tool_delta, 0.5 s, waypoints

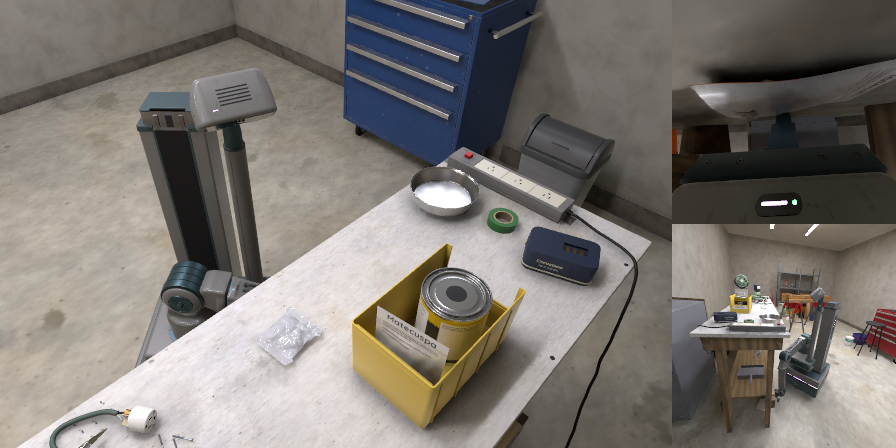R 168 1551 739, 42 51 -75, 87 1 49, 0. Camera 1589, 0 67 74, 100 -1 0

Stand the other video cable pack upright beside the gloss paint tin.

R519492477500503501501
